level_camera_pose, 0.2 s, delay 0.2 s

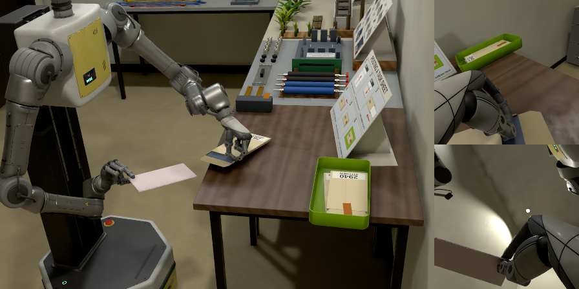R -356 954 1492, 79 -2 -62, -1 -100 3, 0, tips 17 42 133, 19 54 135, 7 49 68, -11 47 60. L -8 956 1567, -16 94 -29, -88 0 48, 0, tips 19 -45 123, 20 -57 124, 7 -48 68, -11 -46 60. Base. Camera 1000, -4 49 87, 100 7 0
R411739623579498438499400503000t500500500i500500500m500500500r500500500 L498739642484594471412500548000t500500500i500500500m500500500r500500500 B500500500

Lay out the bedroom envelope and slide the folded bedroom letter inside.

Rt501531485i506470483m500500501 L487745643475594477433500574000t502485492i502514491m500500501r499500500
